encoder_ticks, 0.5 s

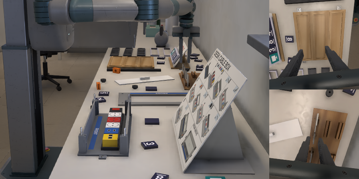R joints 93 12 -94 74 -87 87 -30, 689 -18 97, 0 0 -100, 100 2 0, 26. L joints 124 65 -115 130 -76 86 -23, 445 338 177, 0 0 -100, -99 -11 0, 70. Torso joints 597. Base. Camera 510 -2032 533, -3 96 -28, 100 3 0
3102,2189,982,2892,1058,3043,1710,26,3455,2790,735,3525,1182,3022,1788,70,597,0,0,2048

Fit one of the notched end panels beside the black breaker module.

3070,2189,971,2888,1039,3016,1707,26,3455,2790,735,3525,1182,3022,1788,70,597,0,0,2048
